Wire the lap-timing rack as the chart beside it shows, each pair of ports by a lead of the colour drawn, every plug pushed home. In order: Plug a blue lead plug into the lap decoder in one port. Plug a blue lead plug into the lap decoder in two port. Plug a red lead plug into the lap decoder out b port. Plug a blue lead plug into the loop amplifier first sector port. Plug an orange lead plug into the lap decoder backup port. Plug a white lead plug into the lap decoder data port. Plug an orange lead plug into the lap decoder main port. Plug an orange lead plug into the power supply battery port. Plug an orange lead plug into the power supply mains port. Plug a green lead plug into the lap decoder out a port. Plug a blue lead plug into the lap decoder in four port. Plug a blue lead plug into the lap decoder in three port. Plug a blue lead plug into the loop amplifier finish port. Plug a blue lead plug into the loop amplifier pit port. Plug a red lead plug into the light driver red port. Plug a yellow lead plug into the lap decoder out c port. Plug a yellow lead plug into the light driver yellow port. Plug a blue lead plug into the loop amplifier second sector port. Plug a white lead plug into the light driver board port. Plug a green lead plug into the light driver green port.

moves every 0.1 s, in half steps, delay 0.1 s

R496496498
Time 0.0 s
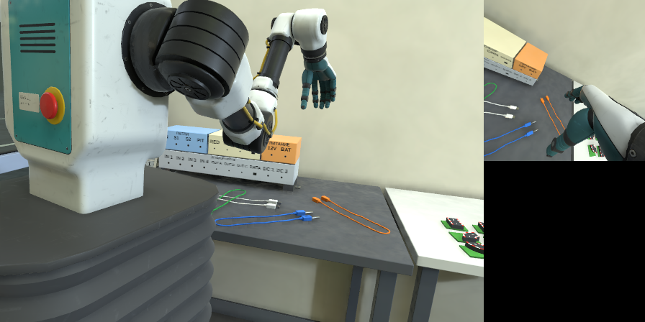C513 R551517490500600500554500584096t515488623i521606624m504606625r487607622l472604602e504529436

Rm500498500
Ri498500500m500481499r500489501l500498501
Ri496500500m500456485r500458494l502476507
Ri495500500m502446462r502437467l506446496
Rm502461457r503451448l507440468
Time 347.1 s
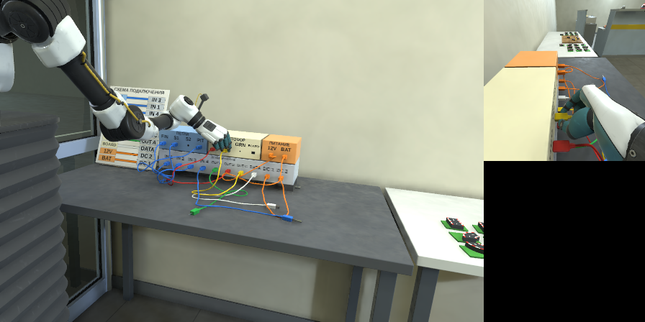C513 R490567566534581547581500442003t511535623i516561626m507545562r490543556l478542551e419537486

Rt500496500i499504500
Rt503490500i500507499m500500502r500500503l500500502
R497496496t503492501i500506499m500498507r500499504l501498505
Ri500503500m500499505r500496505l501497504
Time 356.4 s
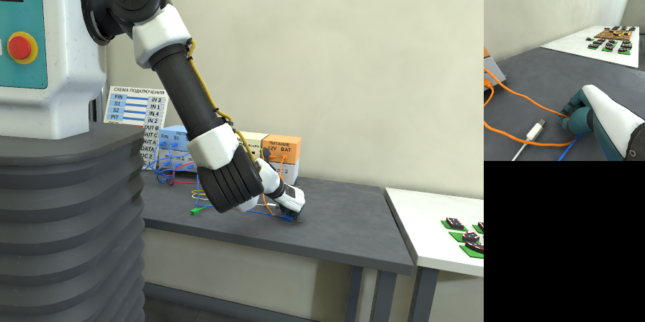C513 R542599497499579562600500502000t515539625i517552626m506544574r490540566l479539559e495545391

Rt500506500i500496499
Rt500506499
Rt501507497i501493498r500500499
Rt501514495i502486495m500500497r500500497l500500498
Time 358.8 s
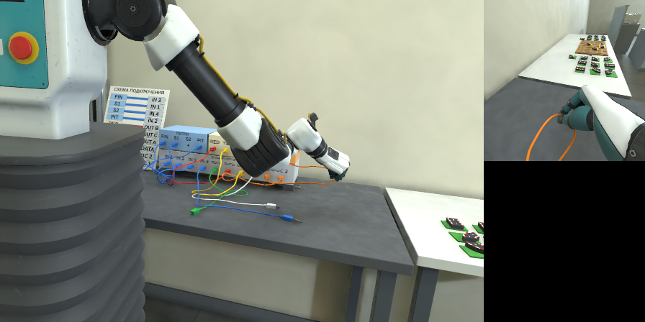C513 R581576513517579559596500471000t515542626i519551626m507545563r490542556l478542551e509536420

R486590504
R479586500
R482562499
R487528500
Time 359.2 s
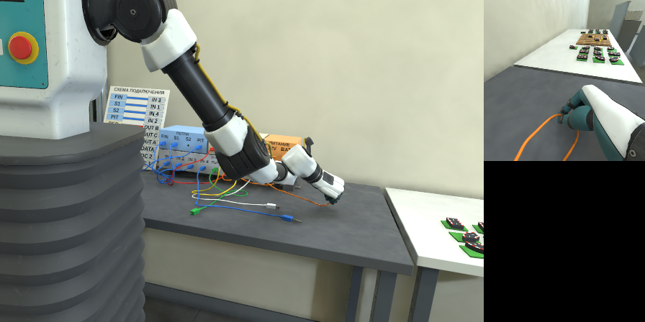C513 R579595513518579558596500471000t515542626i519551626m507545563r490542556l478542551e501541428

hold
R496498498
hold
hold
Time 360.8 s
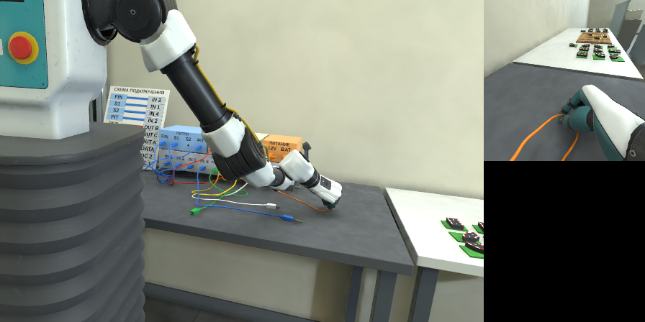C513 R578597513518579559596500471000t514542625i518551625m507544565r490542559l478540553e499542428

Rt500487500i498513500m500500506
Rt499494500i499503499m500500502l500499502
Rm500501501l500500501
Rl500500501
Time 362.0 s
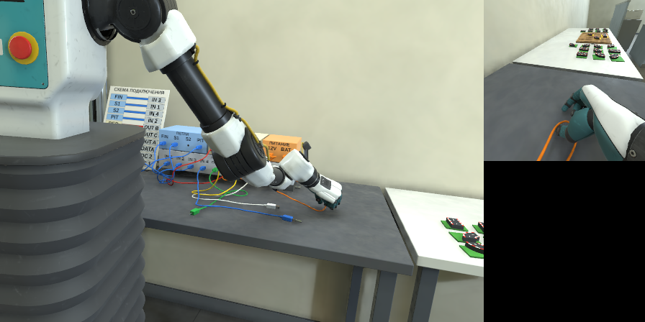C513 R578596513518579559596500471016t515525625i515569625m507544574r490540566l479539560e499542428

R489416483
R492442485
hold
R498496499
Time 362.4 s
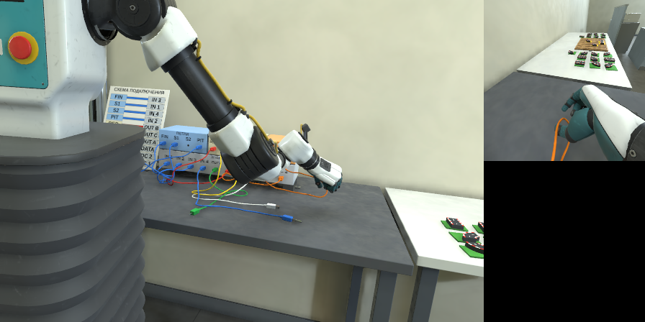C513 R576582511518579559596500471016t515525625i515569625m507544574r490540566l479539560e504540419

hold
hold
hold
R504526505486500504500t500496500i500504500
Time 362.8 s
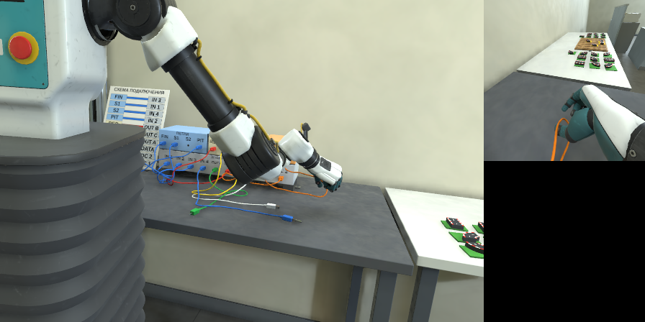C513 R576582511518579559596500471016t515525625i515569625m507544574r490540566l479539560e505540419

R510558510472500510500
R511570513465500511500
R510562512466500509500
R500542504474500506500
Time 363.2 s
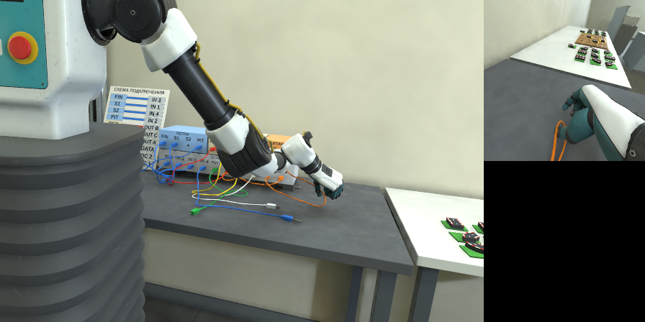C513 R578592512513588546596501471022t514521625i515572625m507544574r490540566l479539560e501540431

R487516495484500505500
R478494481
R471482473498502499500
R466468461503508499500
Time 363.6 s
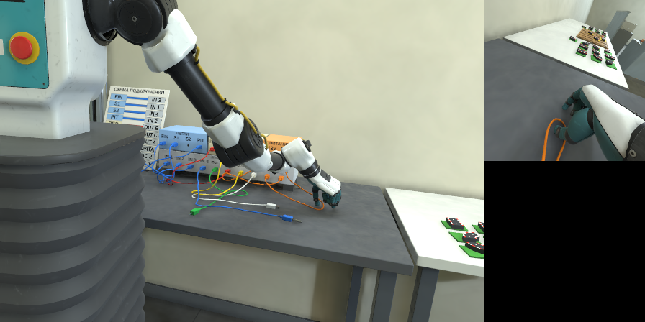C513 R576598512509594533596501471022t514521625i515572625m507544574r490540566l479539560e498539439

R462454457505514498500
R458442455511520497500
R456440456514524494500
R467456469512520495500
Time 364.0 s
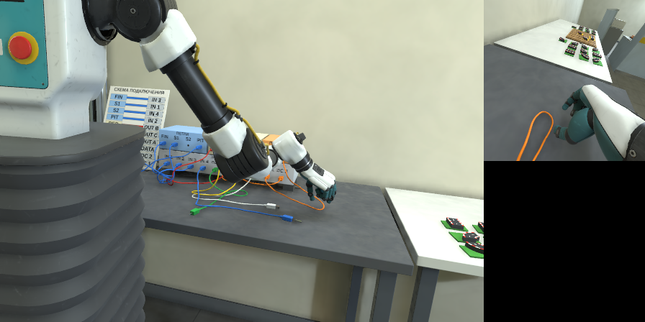C513 R569590504514592536593500463022t514521625i515572625m507544574r490540566l479539560e500543424

R484480487
hold
hold
hold
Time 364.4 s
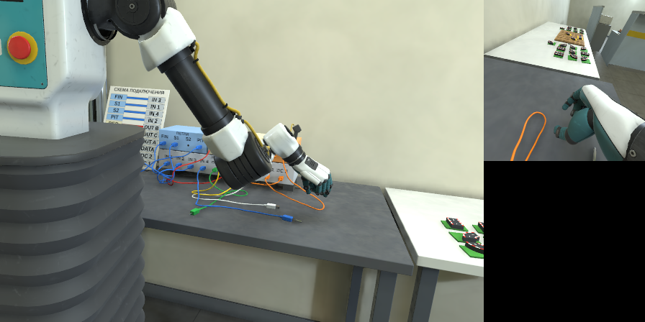C513 R565584500520590539589500455022t514521625i515572625m507544574r490540566l479539560e501543418

hold
hold
R499496502
hold
hold
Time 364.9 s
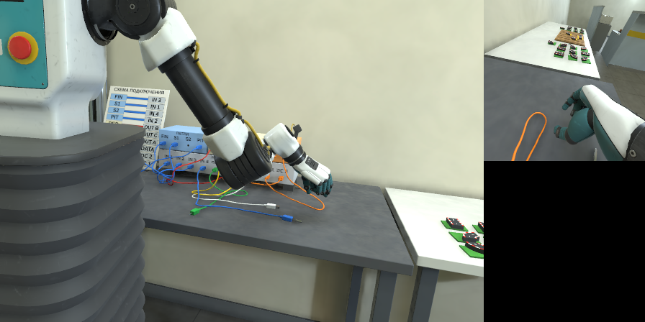C513 R565584500520590539589500455022t514521625i515572625m507544574r490540566l479539560e501543418

hold
R468492471504506497500t501504500i500499500
R436488445506514497500t501508499i501495499m500500499l500500499
R420488437509526496500t500503500i500496500m499500500l501500500
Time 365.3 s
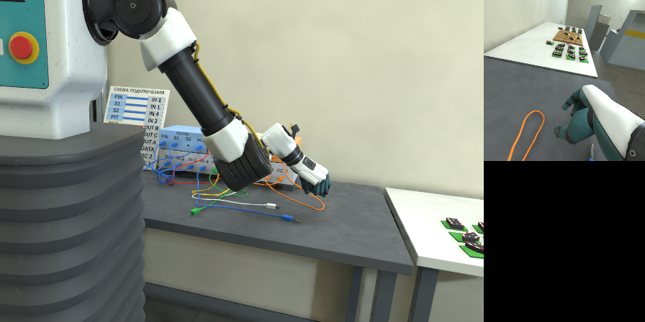C513 R561584497522589540588500452020t515523625i515572625m507544574r490540566l479539560e501544416

R423490445511538492500t500505499i500496500
R428498461509546491500t500499500i499500500m500500501
R433506478509550491500
R433514489507552490500
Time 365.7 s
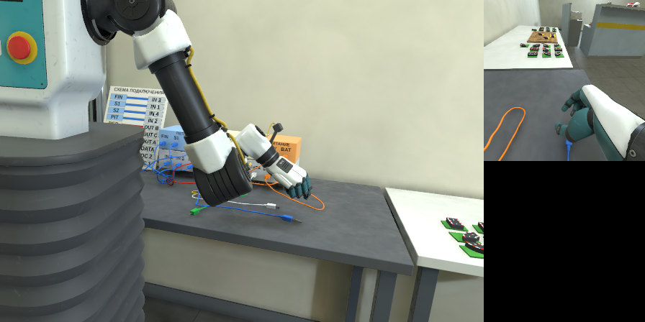C513 R548583487535585539575500433013t515527624i515568625m506544574r490540566l479539559e491550409

R432518491506552492500
R430522490505550491500t500499500
R431522488506546489500
R453514491502530492500
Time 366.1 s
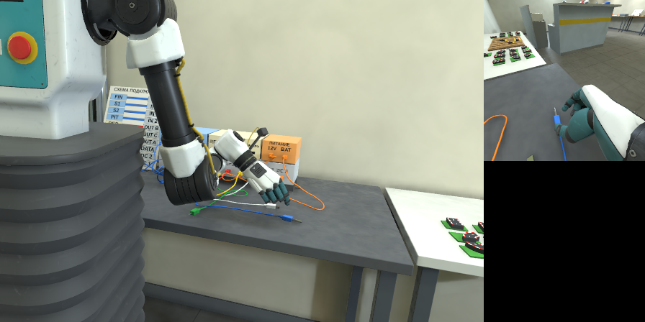C513 R533587484554580525542500409016t515525624i515569625m506544574r490540566l479539559e475556419

hold
hold
hold
hold
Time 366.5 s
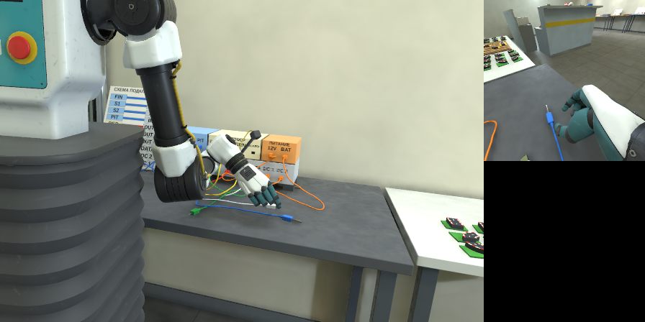C513 R530589483558579520533500406016t515525624i515569625m506544574r490540566l479539559e469556423

R512506499512494504500
R525514500520488509500
R532518499524486511500
R531520501524486511500
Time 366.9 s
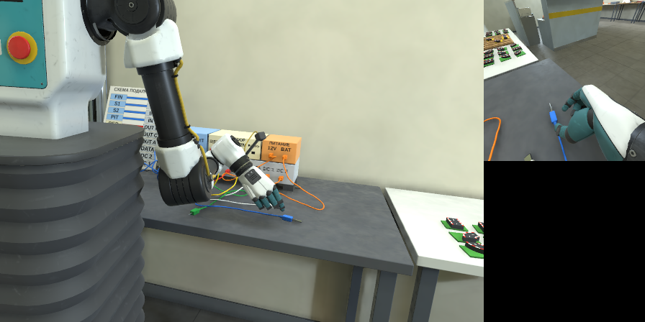C513 R533591483554578530538510408017t515525624i515569625m506544574r490540566l479539559e472556419

R518524501
R504524500505496503500
R498522504
R502518505496500498500
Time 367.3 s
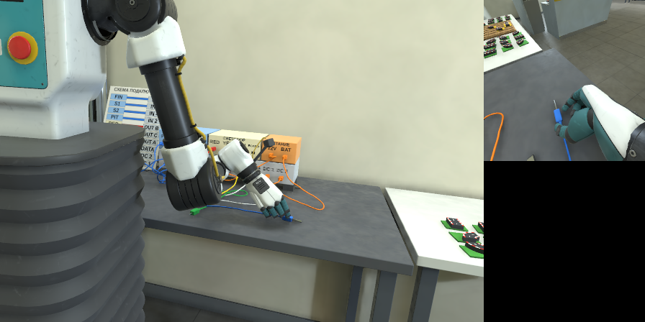C513 R536596484549577540542519412017t515525624i515569625m506544574r490540566l479539559e477555412

R508512518481500490500
R516508534467500485500
R519504542474500489500
R517500536489500494500
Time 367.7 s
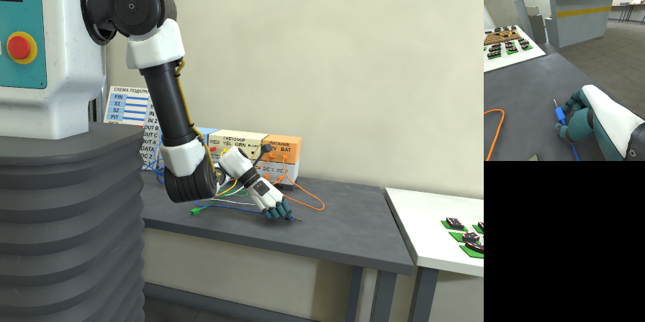C513 R539600488554579528543503410017t515525624i515569625m506544574r490540566l479539559e475555422

R510498519
Rt500503500i501498500m500500499
R498498499t500507499i501494499m500500497r500501498l500500498
Rr500500497
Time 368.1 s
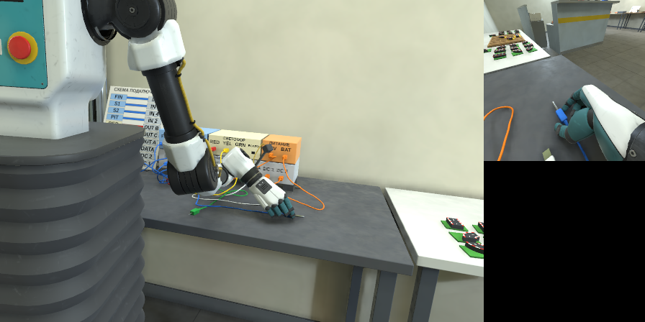C513 R542600492555579527543501410014t516527624i516568625m506544574r490540566l479539559e475554429

Rt499497501i499502501m500500501r500500501l500500501
Rt499494501
R499496506t499493501
R501498519t499495500
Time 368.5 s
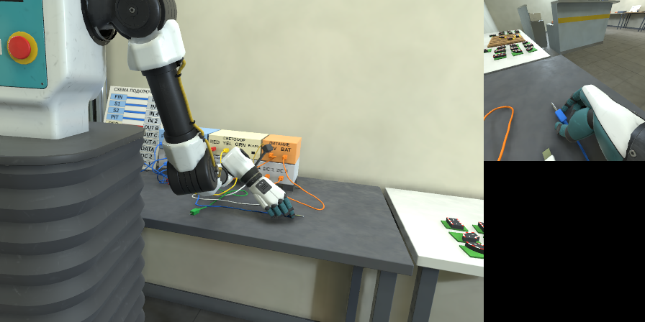C513 R541600492555579527543501410013t515527624i515567625m507544573r490540566l479539559e475554429

R501498523t499496500
Rt500498500
Rt500501500
hold
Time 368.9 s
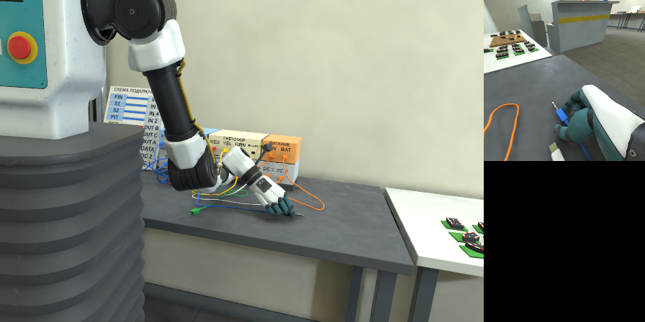C513 R542600495555579527543500410019t515523624i515569626m506544574r490540566l479539560e474553433

Ri500497499
R496498500t500505500i500493500
R493498501t500505500i500494500
Rt499505500i500495500
Rt500505500i501493500
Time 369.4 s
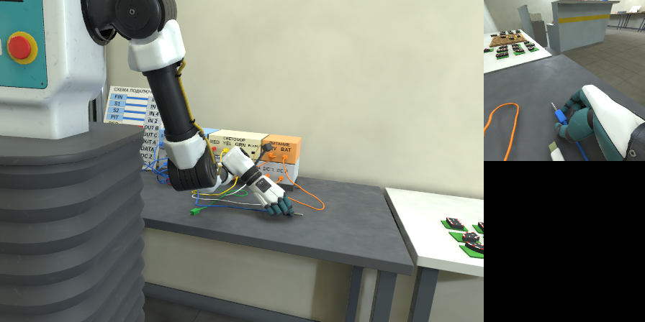C513 R541600495555579527543501410012t515527625i515565626m507544574r490540566l479539560e474553433

Rt500505500
Rt499501499i500497499
Rt500508498i501492497m500500499r500500499l500500499
Rt500515495i502485494m500500497r500500497l500500497
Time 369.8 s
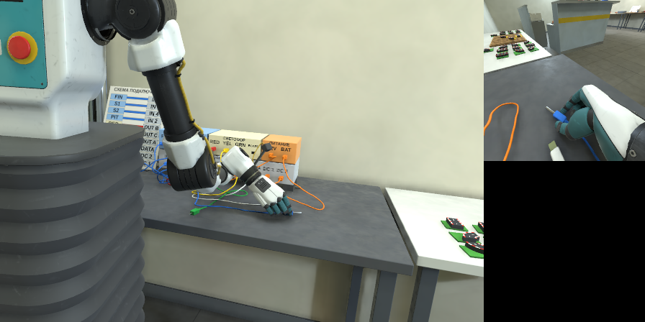C513 R541600495555579527543501410007t516530625i516560626m506544574r490540566l479539560e474553433

Rt501514496i502487496l501500497
Rt500508498i501493498m500500497r500500497
Rm500500497r500500497l501501497
Rm500500497
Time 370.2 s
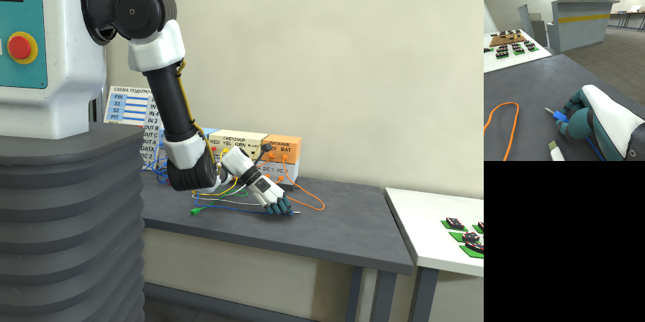C513 R541600495555579527543501410005t516532624i516559625m507544571r490540563l479539557e474553433

Rm500500497r500500497l500500498
Rm500500497r500500497l500500498
hold
Rm500500497r500501498l500501498
hold
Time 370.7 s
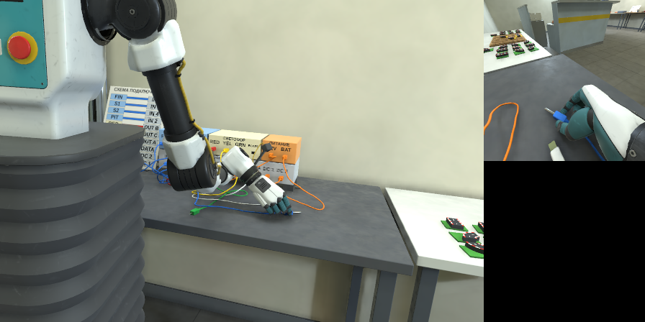C513 R541600495555579527543501410005t515531624i516559625m507544566r490540558l479540553e474553433

R497478501498496499500t501511497i502490496m500500497
R495446502498490499500i502489496m500501498r499501499l500501499
R486418492501482498500t502513497i502488496
R471406478501474498500r500501499
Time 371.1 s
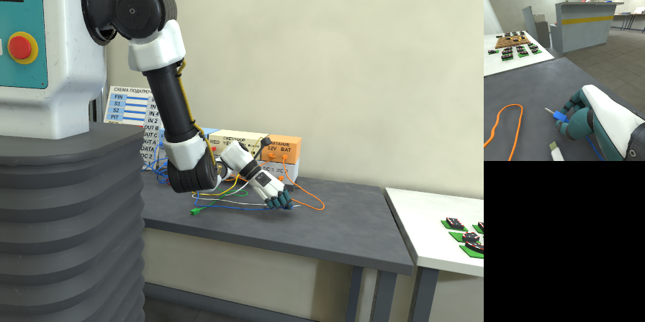C513 R540593496554579529547500412005t515531624i516559625m507545563r490541557l478541552e474553431

R463408480501468498500t502517495i502484494r500502499
R467414503500464500500t502519493i503480492
R475426530499464502500t503521492i504478491
R481436549497464501500t503519493i504480492
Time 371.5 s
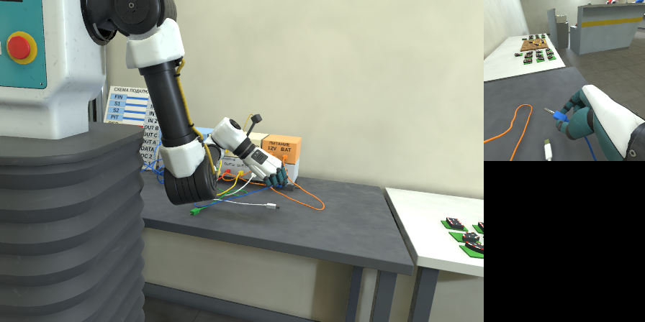C513 R534575495546579542567501426004t515533624i516559625m507545563r490543556l478542551e475555419

R479446557496464503500t502510497i502487496
R472452556496466503500
R474462540497472501500
R483478518t503511497
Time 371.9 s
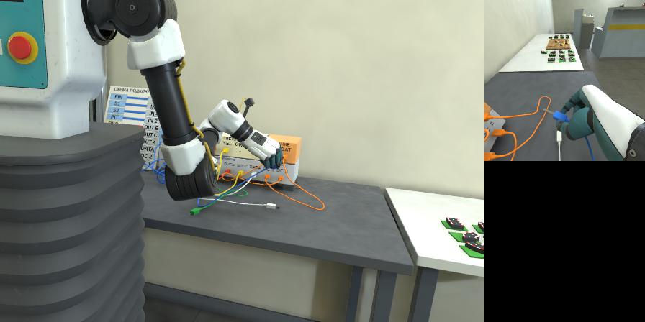C513 R530566505534581548582500442004t515533624i516559626m507545563r490543556l478542551e474555423

hold
hold
hold
hold
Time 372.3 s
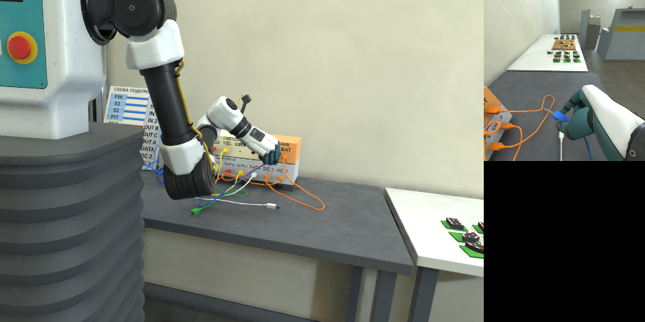C513 R528563507531581550585500447005t516532624i516559626m507545563r490543556l478542551e473555425

hold
B501503504
B504513514
B507528529
R488494505 B510541543
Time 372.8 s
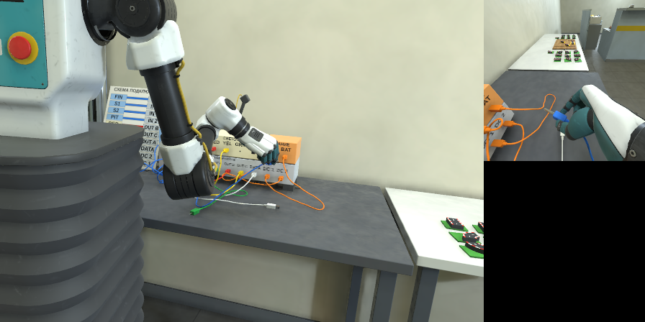C513 R525564510530581551586501449005t516532624i516559626m507545563r490543556l478542551e471555427

B512552554
B514557560
B514558560
B512553555
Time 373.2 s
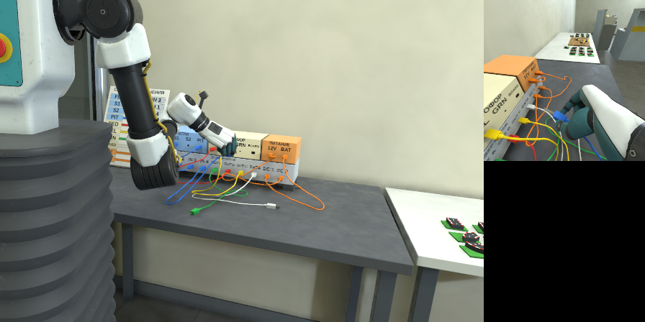C513 R488563532523581555592500462005t516532624i516559626m507545563r490543556l478542551e447555442

B510544546
B508532534
B504517518
hold
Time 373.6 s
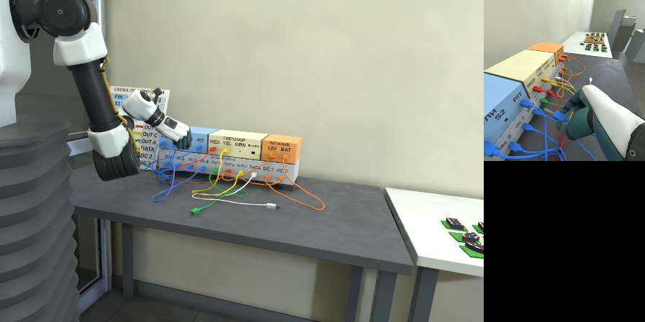C513 R451563548515581557597500475005t516532624i516559626m507545563r490543556l478542551e425555453

hold
hold
hold
hold
